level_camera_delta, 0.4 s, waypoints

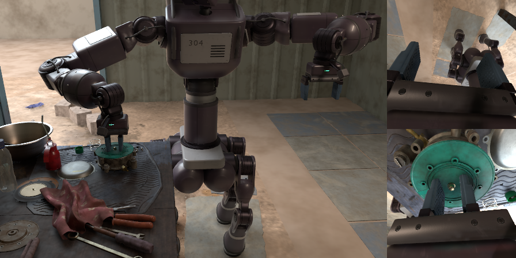R -259 515 1109, 0 100 1, -100 0 -8, 28. L 412 355 1159, 0 100 0, -100 0 -8, 94. Camera 1341, 0 38 93, 100 0 0

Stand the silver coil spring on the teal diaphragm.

R485482524499500500500 L500500500
